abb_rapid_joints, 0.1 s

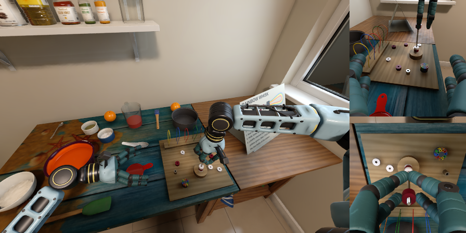R joints 103 62 -108 126 89 -80 -28, 393 -212 925, 3 0 -100, -1 100 0, 0, tips 19 -6 131, 19 7 131, -19 19 131, -19 -16 131. L joints 7 42 -23 115 105 -54 25, 416 48 937, 14 -96 -26, -99 -15 0, 112, tips 19 66 131, 19 -66 131, -19 -66 131, -19 66 131. Torso joints 679. Base. Camera 136 -19 1389, 74 -17 -65, -22 -97 0
T_ROB_R: MoveAbsJ [102.8,62.0,-108.1,125.7,89.2,-80.2,-27.9], vmax, fine, tool0;
T_ROB_R: g_MoveTo 0.0;
T_ROB_R: Set_thumb [18.6,-5.8,130.7];
T_ROB_R: Set_index [18.6,7.4,130.7];
T_ROB_R: Set_middle [-18.6,18.7,130.9];
T_ROB_R: Set_ring [-18.6,-15.5,130.9];
T_ROB_L: MoveAbsJ [6.8,42.0,-22.9,115.3,104.5,-53.8,25.3], vmax, fine, tool0;
T_ROB_L: g_MoveTo 111.7;
T_ROB_L: Set_thumb [18.6,66.1,131.1];
T_ROB_L: Set_index [18.6,-66.0,131.1];
T_ROB_L: Set_middle [-18.6,-66.0,131.1];
T_ROB_L: Set_ring [-18.6,66.1,131.0];
Set_torso [679.0];
Set_base [0.0,0.0,0.0];

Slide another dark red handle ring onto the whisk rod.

T_ROB_R: MoveAbsJ [99.3,65.7,-114.3,133.2,70.0,-71.4,-19.7], vmax, fine, tool0;
T_ROB_R: Set_thumb [18.6,-4.4,129.6];
T_ROB_R: Set_index [18.6,3.5,128.9];
T_ROB_R: Set_middle [-18.6,12.8,129.5];
T_ROB_R: Set_ring [-18.6,-10.0,129.3];
T_ROB_L: MoveAbsJ [6.7,42.0,-22.9,115.3,104.5,-53.8,25.2], vmax, fine, tool0;
T_ROB_L: Set_middle [-18.6,-66.1,131.0];
Set_torso [680.0];
Set_base [0.0,-0.1,0.0];
